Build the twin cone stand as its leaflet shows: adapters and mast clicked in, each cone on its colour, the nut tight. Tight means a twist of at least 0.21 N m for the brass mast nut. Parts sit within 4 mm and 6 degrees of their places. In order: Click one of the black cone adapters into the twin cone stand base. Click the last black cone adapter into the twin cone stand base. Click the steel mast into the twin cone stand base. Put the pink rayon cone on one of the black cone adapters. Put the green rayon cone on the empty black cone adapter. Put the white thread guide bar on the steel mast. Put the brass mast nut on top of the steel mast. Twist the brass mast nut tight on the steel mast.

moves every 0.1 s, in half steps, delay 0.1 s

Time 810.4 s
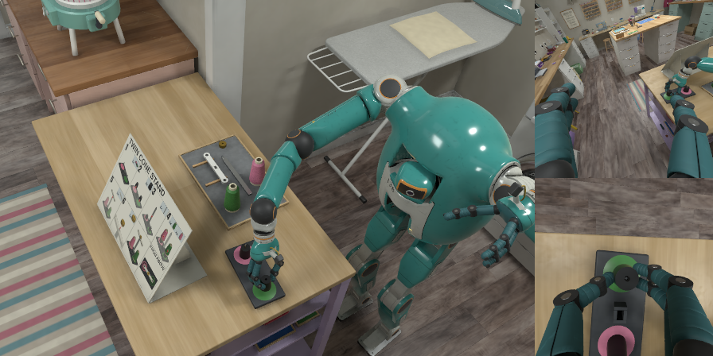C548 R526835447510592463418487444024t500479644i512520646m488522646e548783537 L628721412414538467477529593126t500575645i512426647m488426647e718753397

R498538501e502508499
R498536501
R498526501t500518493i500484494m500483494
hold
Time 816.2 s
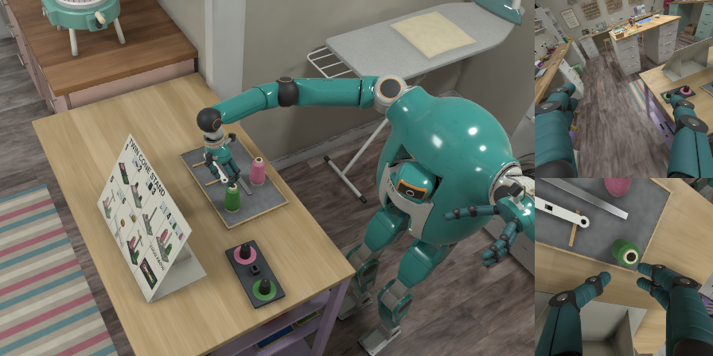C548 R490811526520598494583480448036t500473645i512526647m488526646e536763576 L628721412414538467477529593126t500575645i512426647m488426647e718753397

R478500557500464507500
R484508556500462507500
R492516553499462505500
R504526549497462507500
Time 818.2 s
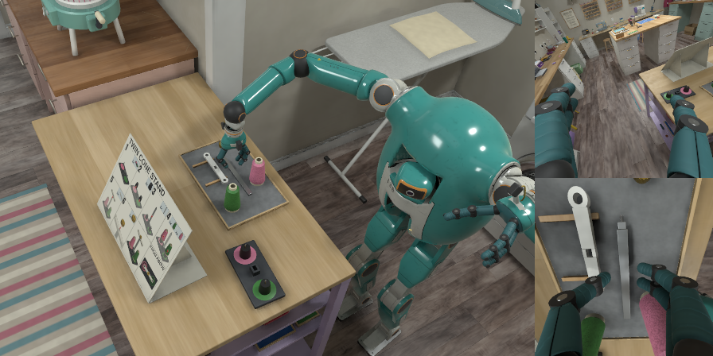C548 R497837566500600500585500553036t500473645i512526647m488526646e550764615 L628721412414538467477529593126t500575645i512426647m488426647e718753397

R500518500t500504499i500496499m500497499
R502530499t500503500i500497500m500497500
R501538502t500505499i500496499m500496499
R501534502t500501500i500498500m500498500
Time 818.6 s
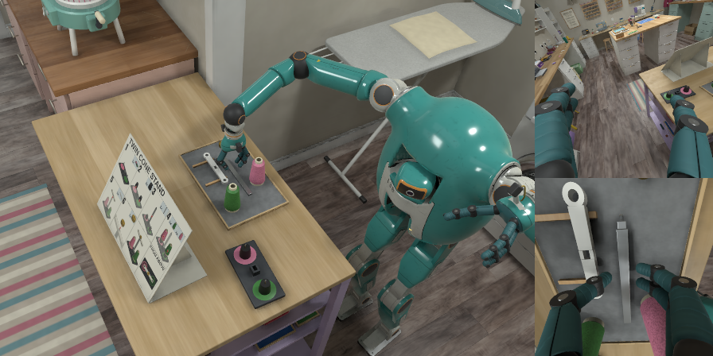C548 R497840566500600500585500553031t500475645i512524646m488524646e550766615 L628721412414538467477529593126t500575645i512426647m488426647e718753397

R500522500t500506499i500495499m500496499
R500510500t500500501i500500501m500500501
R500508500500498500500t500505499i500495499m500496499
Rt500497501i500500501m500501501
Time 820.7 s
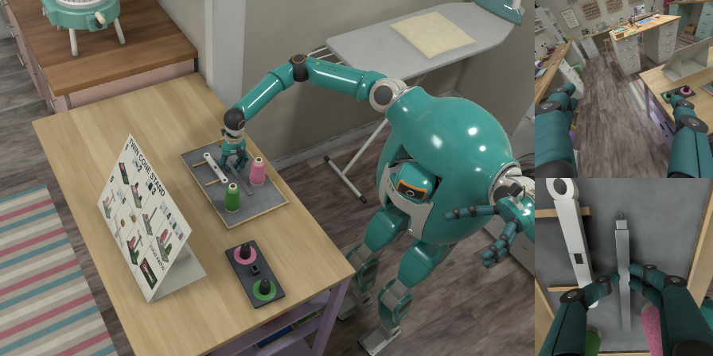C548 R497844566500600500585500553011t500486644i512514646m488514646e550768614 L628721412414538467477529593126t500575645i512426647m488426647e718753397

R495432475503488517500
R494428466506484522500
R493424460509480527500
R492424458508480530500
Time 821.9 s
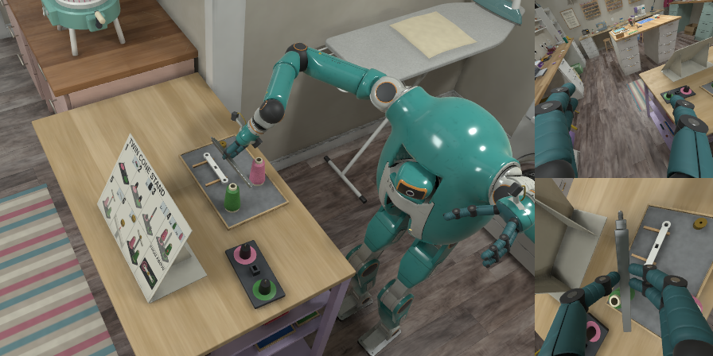C548 R494801540444583503547528584011t500486644i512514646m488514646e547755610 L628721412414538467477529593126t500575645i512426647m488426647e718753397

R537484422508480530500
R538484424507478531500
R538484424507478531500
R538486424508478530500e478514436
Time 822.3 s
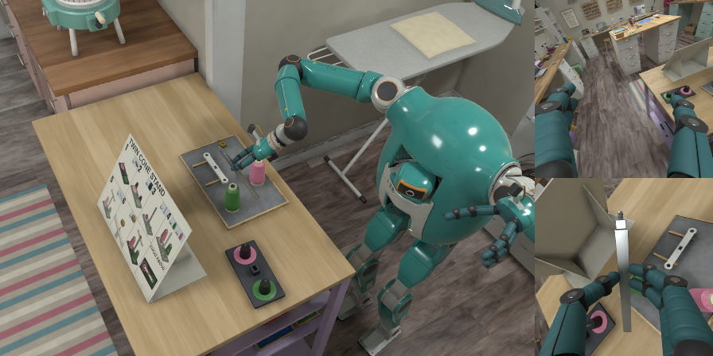C548 R501797524427568498526532591011t500486644i512514646m488514646e542761600 L628721412414538467477529593126t500575645i512426647m488426647e718753397

R536488423508478530500e480502431
R534492424509478532500e484506430
R531502423508478530500e488506428
R527512424508478530500e490508429
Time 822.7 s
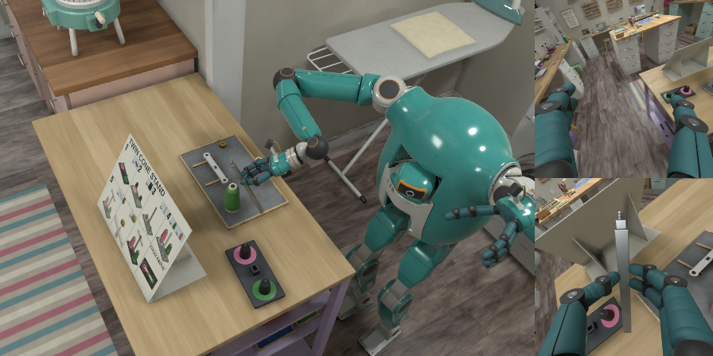C548 R509794507414550489504529596011t500486644i512514646m488514646e538763585 L628721412414538467477529593126t500575645i512426647m488426647e718753397

R521522422508478530500e496520430
R519528422507478531500
R518530420507478531500
R519530422508478530500
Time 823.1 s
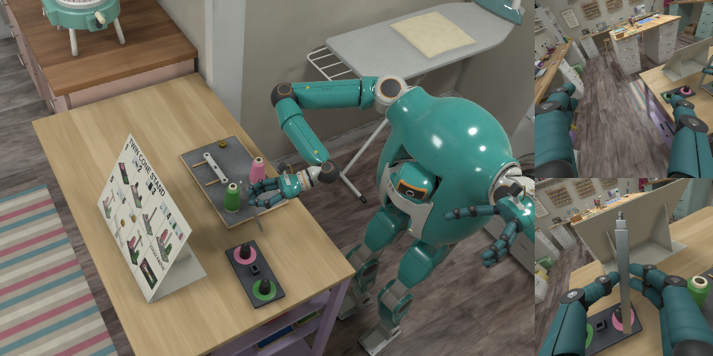C548 R513797490408530477483521596011t500486644i512514646m488514646e536767570 L628721412414538467477529593126t500575645i512426647m488426647e718753397

R519528422509478532500
R517530423508478530500
R516528430506480526500
R514522441504482523500
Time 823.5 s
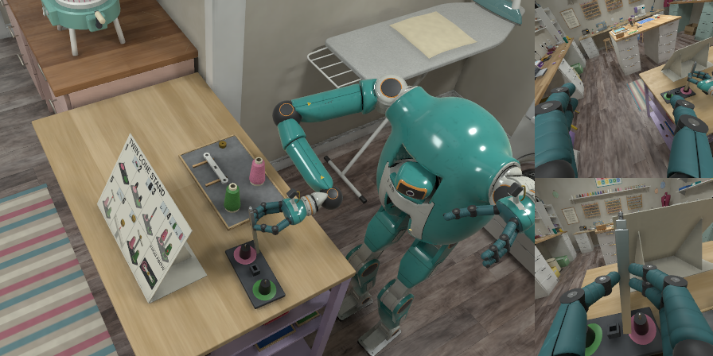C548 R517804471408509462462507592011t500486644i512514646m488514646e539774554 L628721412414538467477529593126t500575645i512426647m488426647e718753397

R509516457505488516500
R505508474503492510500
R503504489
R501502497501498502500
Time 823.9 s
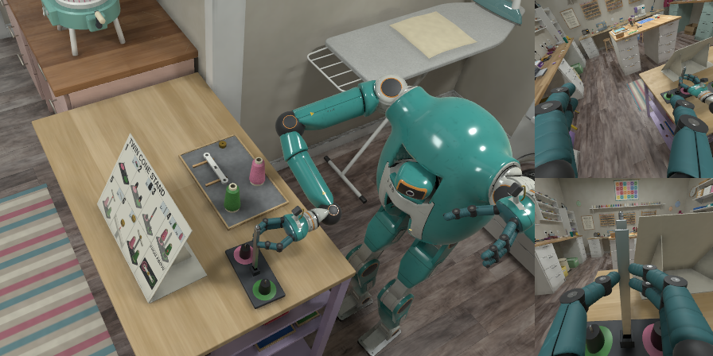C548 R519807462411501455455501589011t500486644i512514646m488514646e541776550 L628721412414538467477529593126t500575645i512426647m488426647e718753397

hold
hold
R501500502
R502500503
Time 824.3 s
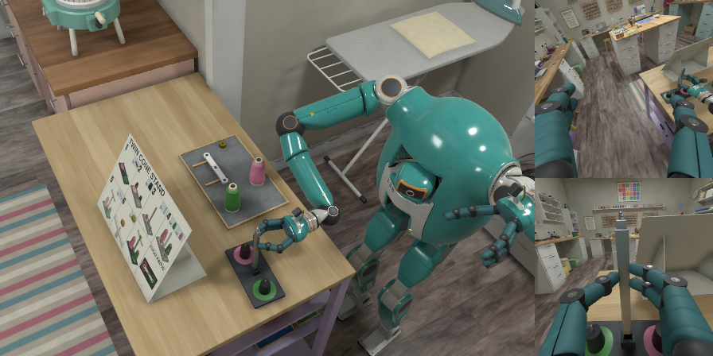C548 R519807462411500454454500589011t500486644i512514646m488514646e541776549 L628721412414538467477529593126t500575645i512426647m488426647e718753397

R502502503500502500500
R502502503
hold
R501500502501500502500
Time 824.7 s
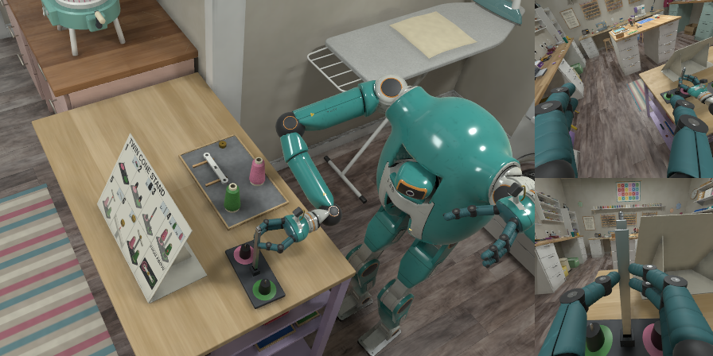C548 R520807463411500455455500589011t500486644i512514646m488514646e541776549 L628721412414538467477529593126t500575645i512426647m488426647e718753397

hold
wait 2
R502502499
R503504498
R502508499
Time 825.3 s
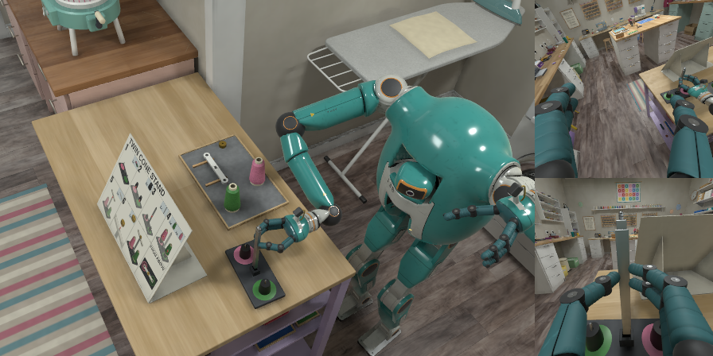C548 R520808463411500455455499589011t500486644i512514646m488514646e541777549 L628721412414538467477529593126t500575645i512426647m488426647e718753397

R500510500
R500510500
R500510500
R500508500
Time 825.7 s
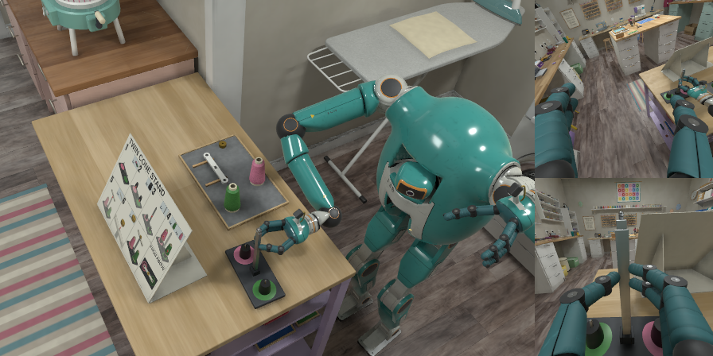C548 R520810463411500455455499589011t500486644i512514646m488514646e541778549 L628721412414538467477529593126t500575645i512426647m488426647e718753397

R501508502
hold
hold
hold
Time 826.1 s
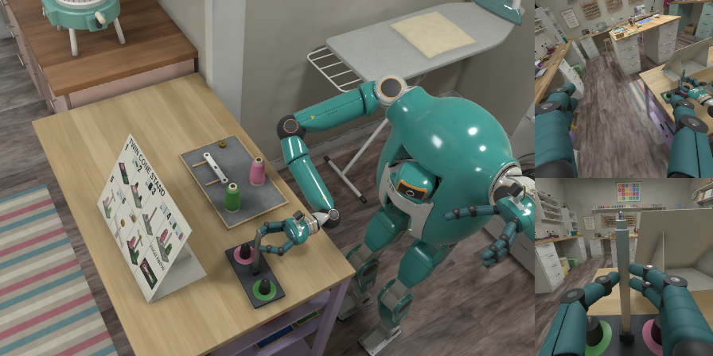C548 R520811463411500455455499589011t500486644i512514646m488514646e542779549 L628721412414538467477529593126t500575645i512426647m488426647e718753397

R500504500
R500508500
R500514500
R500516500
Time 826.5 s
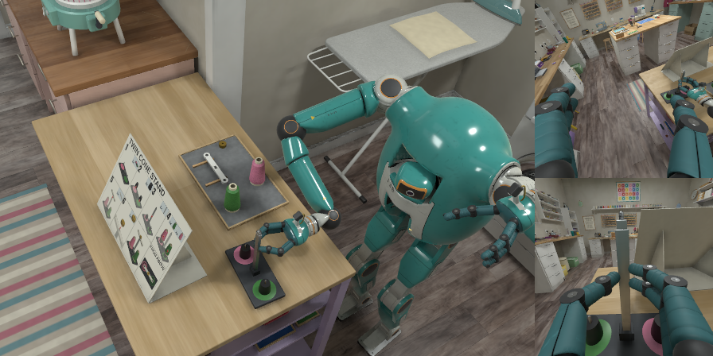C548 R520812463411500455455499589011t500486644i512514646m488514646e542779549 L628721412414538467477529593126t500575645i512426647m488426647e718753397

R502516499
R500514500
R500516500
R500518500
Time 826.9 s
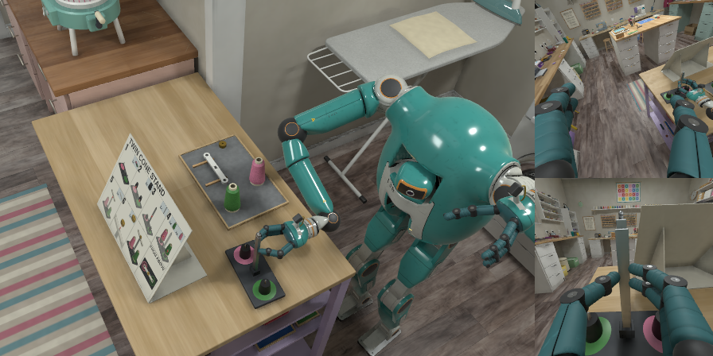C548 R520815463411499455455499589011t500486644i512514646m488514646e543781548 L628721412414538467477529593126t500575645i512426647m488426647e718753397

hold
R501516502502500499500
hold
hold
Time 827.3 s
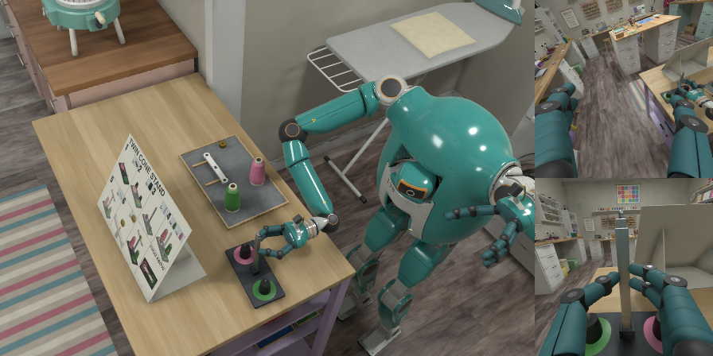C548 R520815462411498455455499589011t500486644i512514646m488514646e543782548 L628721412414538467477529593126t500575645i512426647m488426647e718753397

R501504502502500499500
R498494501
R498494501500502500500
hold
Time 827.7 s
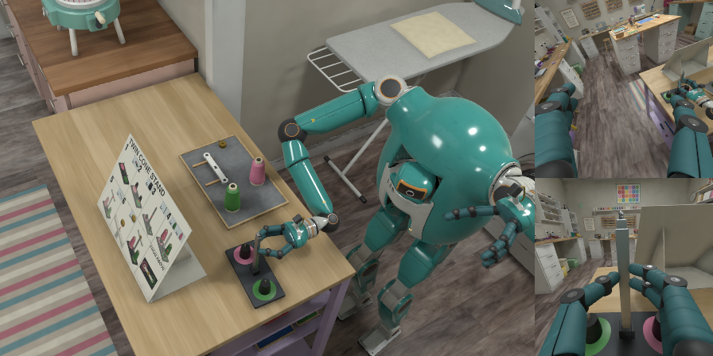C548 R520815462411499455455499589011t500486644i512514646m488514646e543781548 L628721412414538467477529593126t500575645i512426647m488426647e718753397

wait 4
R500498500t500507497i500495498m500494498
R500500500t500501500i500500501m500499500
Rt500499500i500502500m500502500
Rt500498500i500503500m500503500
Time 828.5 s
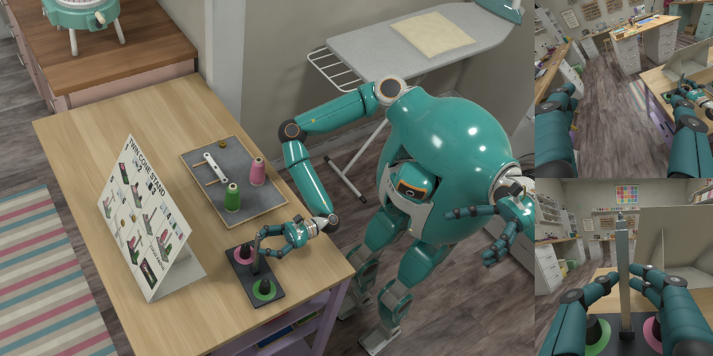C548 R520815463410498456456499590013t500485645i512515647m488515646e543782548 L628721412414538467477529593126t500575645i512426647m488426647e718753397

Rt500497500i500504500m500504500
Rt500497500i500503500
Rt500497500i500502500
R500504500t500497500i500502500m500502500
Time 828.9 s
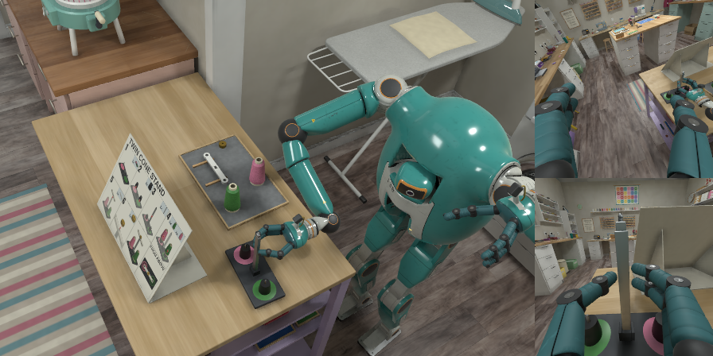C548 R520814463410498456456499590020t500481645i512519646m488518646e543781548 L628721412414538467477529593126t500575645i512426647m488426647e718753397

R501502502t500497500i500502500m500502500
R508502505i500502500m500502500
R515502510t500497500i500502500m500503500
R519500521500502496500i500502500
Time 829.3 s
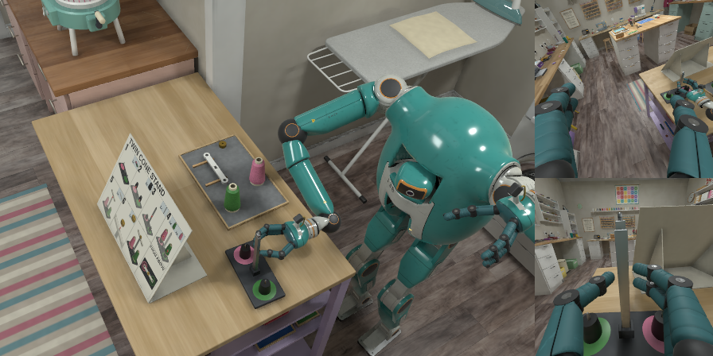C548 R521815463410498456456499590025t500478645i512521646m488520646e543782548 L628721412414538467477529593126t500575645i512426647m488426647e718753397

R521498536499506491500t500497500i500503500m500503500
R513494553500510484500
R499492566499516479500t500498500i500503500m500503500
R487490573499520475500t500498500
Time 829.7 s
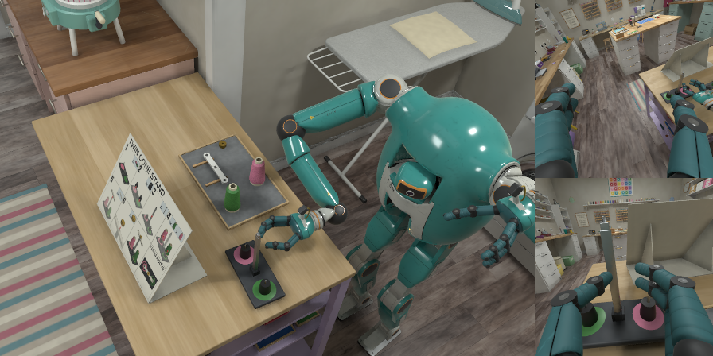C548 R524814472408506461461503592031t500475645i512523646m488524646e542782552 L628721412414538467477529593126t500575645i512426647m488426647e718753397

R482490576497522472500t500497500i500503500m500503500
R482488576495524473500
R483488573494526474500t500497500i500503500m500503500
R484490570492526475500m500502500
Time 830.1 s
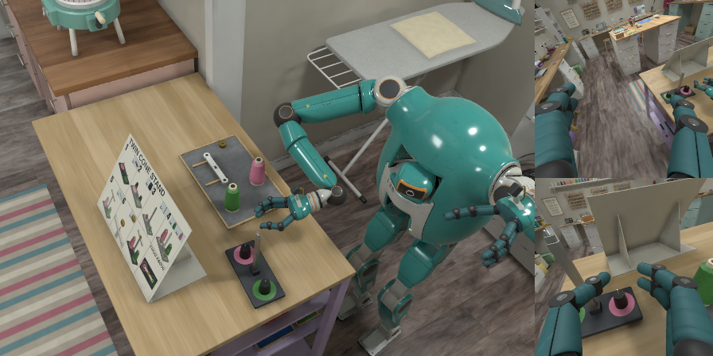C548 R521812489406524476478512597037t500472645i512526647m488527646e539779564 L628721412414538467477529593126t500575645i512426647m488426647e718753397

R486490566490526476500t500498500i500503500m500502500
R488490563490528476500i500502500
R492490561490528476500t500498500i500503500m500503500
R497490558488528477500t500498500i500502500m500502500
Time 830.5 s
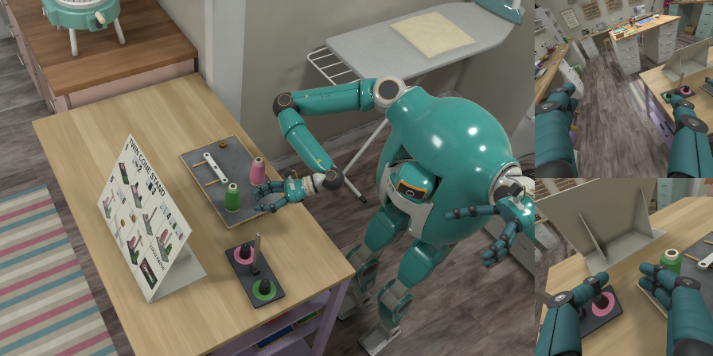C548 R518810504409540492500521598042t500470645i512529647m488529646e539777573 L628721412414538467477529593126t500575645i512426647m488426647e718753397

R500492556488528479500t500497500i500503500m500503500e498486529
R506492553488528479500i500502500e491450520
R510490552488528479500t500497500i500503500m500503500e489434516
R512490551486530480500i500502500e493444520
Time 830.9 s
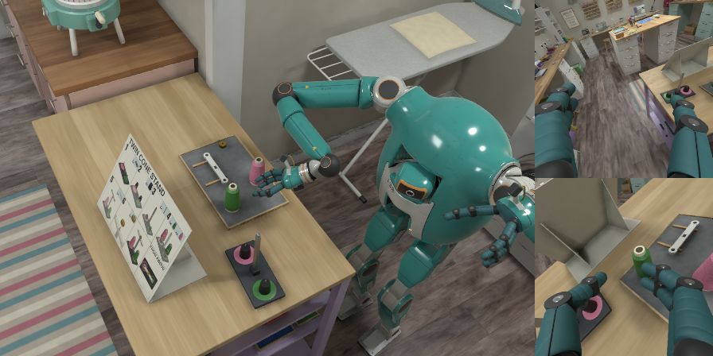C548 R519809516416554505524529593047t500467645i512532647m488532646e538772580 L628721412414538467477529593126t500575645i512426647m488426647e718753397

R515496549485530479500t500497500i500503500m500503500e499462526
R512494548486530480500i500502500e503466533
R509498550486528480500t500497500i500503500m500503500e506464538
R505502551484528481500e508460544
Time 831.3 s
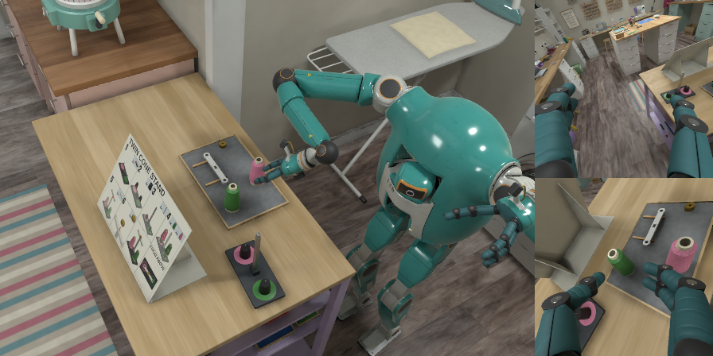C548 R522808527427566515547533582053t500464645i512535647m488534646e538762585 L628721412414538467477529593126t500575645i512426647m488426647e718753397

R502506550484530481500t500497500i500503500m500503500e511460547
R499504549484530481500
R497506550484528481500t500497500i500503500m500503500
R495514550484528481500
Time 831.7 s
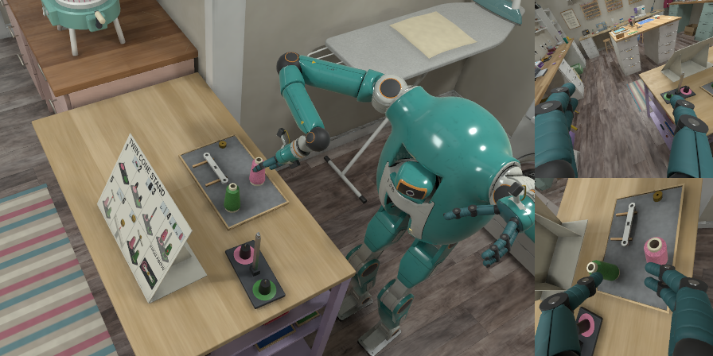C548 R523809538441578521568534565058t500462645i512537647m488537646e540754596 L628721412414538467477529593126t500575645i512426647m488426647e719753397

R489512548483528482500t500497500i500503500m500503500
R486514548483528482500
R485514546484528484500t500497500i500503500m500503500
R485514541486526485500i500502500
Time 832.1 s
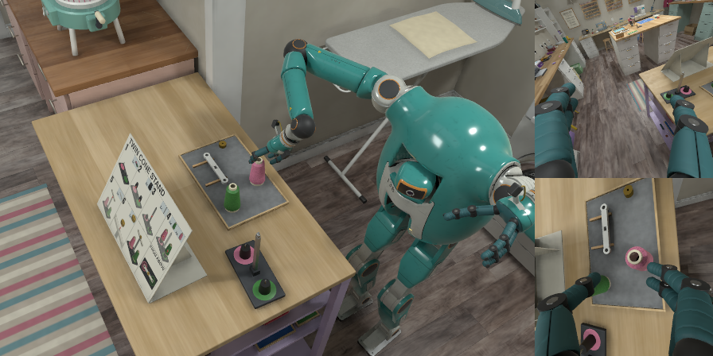C548 R521812548456587522584531545064t500459645i512540647m488540646e546749608 L628721412414538467477529593126t500575645i512426647m488426647e718753397

R486512536487522487500
R491508524489516490500
R495504515494510494500
hold
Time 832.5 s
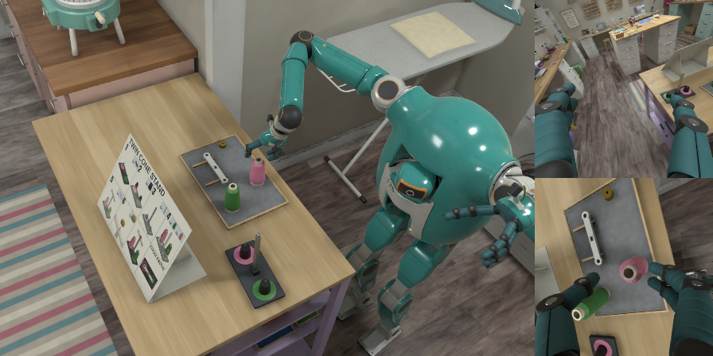C548 R519814555467592520592527530067t500457645i512541646m488541646e551745615 L628721412414538467477529593126t500575645i512426647m488426647e718753397

R499502503
R500500500500500500500
R500500500
R500500500t500501500
R500508500
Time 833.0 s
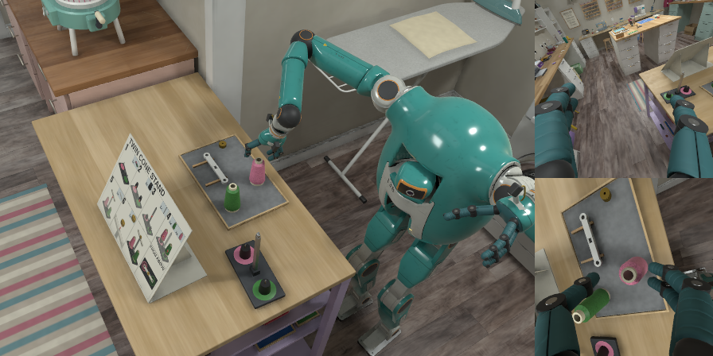C548 R519815555468592520592526528067t500457645i512541646m488541646e551745615 L628721412414538467477529593126t500575645i512426647m488426647e718753397

R500516500
R502526499t500505500i500496500m500496500
R501536497t500503500i500497500m500497500
R501542497t500504500i500497500m500497500
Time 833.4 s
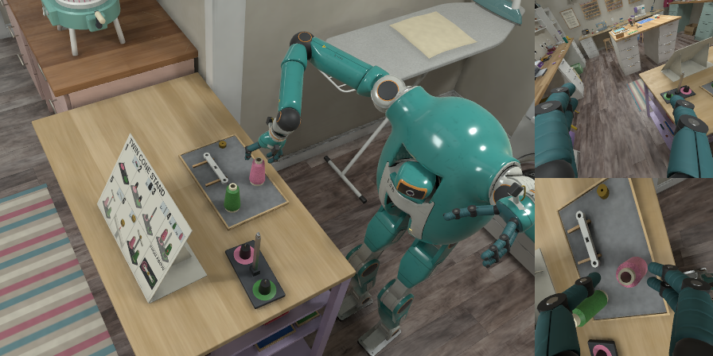C548 R519819555468592520592526528063t500460645i512540647m488540646e551747615 L628721412414538467477529593126t500575645i512426647m488426647e719753397

R501540497t500509499i500493499m500493499
R501530497t500503500i500498500m500498500
R500520500t500498500
Rt500496501
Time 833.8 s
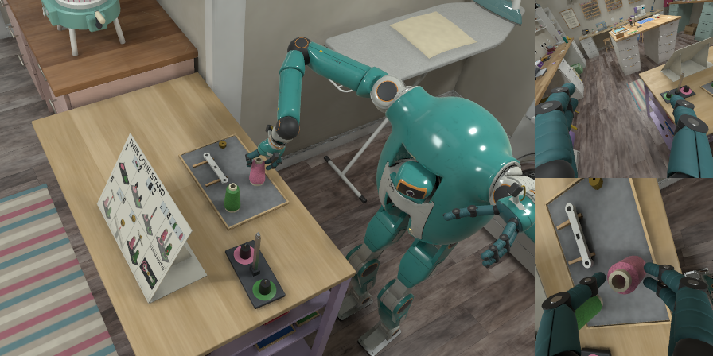C548 R519826555468592520592526528053t500465645i512536646m488536646e549751614 L628721412414538467477529593126t500575645i512426647m488426647e718753397

hold
R502500499t500504500i500496500m500496500
Rt500512500i500488500m500488500
Rt500512500i500488500m500488500
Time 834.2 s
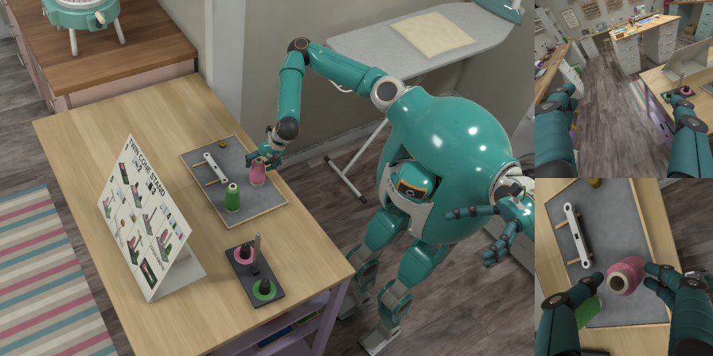C548 R519827555468592520592526528053t500464645i512535647m488535646e549751614 L628721412414538467477529593126t500575645i512426647m488426647e719753397

Rt500502500i500499500m500499500
Rt500504498i500499499m500497499
Rt500511496i500495498m500492497
Rt500514495i500490497m500488497
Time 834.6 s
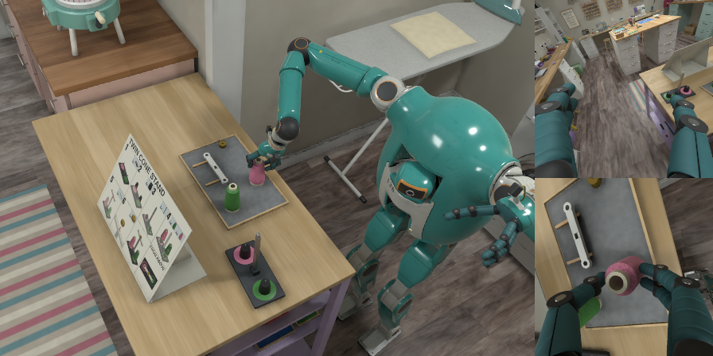C548 R519827555468592520592526528041t500471645i512528646m488530647e549752614 L628721412414538467477529593126t500575645i512426647m488426647e719753397

Rt500512496
Rt500514497i500489498m500485497
hold
hold
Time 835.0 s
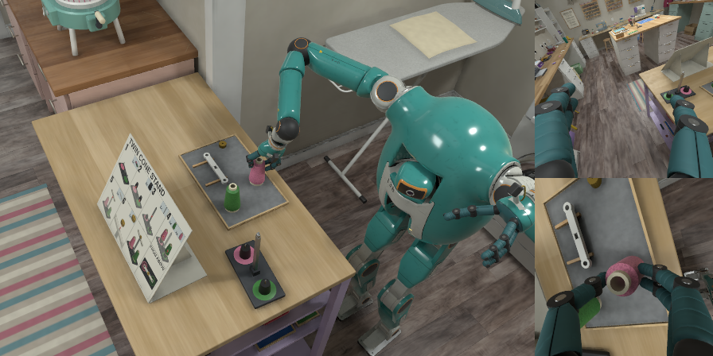C548 R519827555468593520592526528038t500472645i512526646m488529646e549752614 L628721412414538467477529593126t500575645i512426647m488426647e719753397

R499492498t500515496
R498482497500498500500
R499466487500494500500t500512497i500492498m500488497
R498452473500492500500t500509498i500494499m500489498
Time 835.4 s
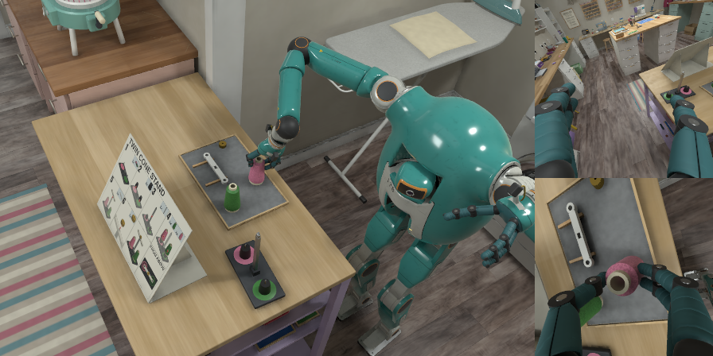C548 R519825554468593519592526530038t500473645i512526646m488529646e549751614 L628721412414538467477529593126t500575645i512426647m488426647e718753397

R496438454500486500500t500510497i500493498
R493432437500480500500t500512497i500492498m500487497
R491432426500476500500t500514496i500490497m500486496
R491436422500476500500
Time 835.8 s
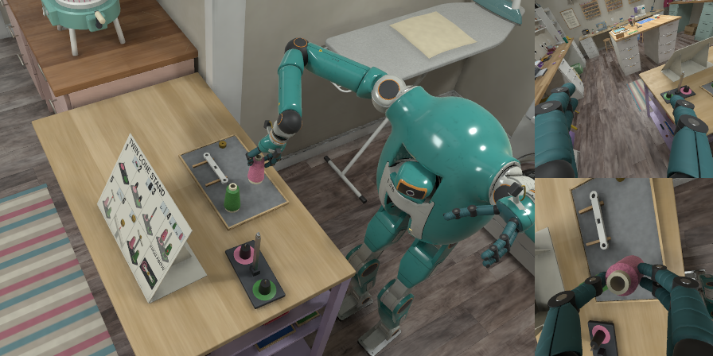C548 R518811543465593515588526540038t500472645i512526646m488529647e547749609 L628721412414538467477529593126t500575645i512426647m488426647e719753397

R491436419501476502500t500516495i500488497m500484496
R492440416501474502500i500489497e473490435
R491446415500474500500
R491456415500474500500
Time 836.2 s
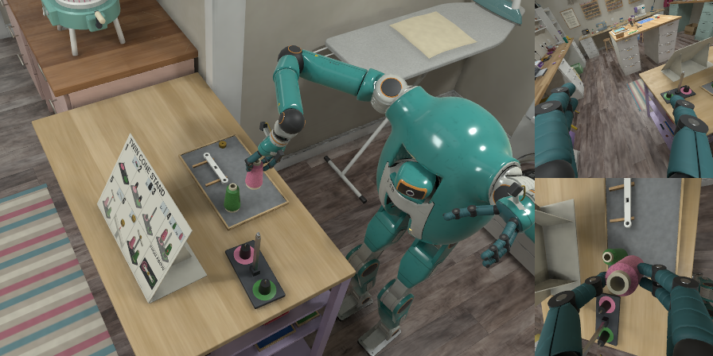C548 R516798525463592509579526556038t500472645i512526646m488529647e541748596 L628721412414538467477529593126t500575645i512426647m488426647e718753397

R490474413498476501500
R489498411498476501500
R488520409500474500500
R490534408501474502500
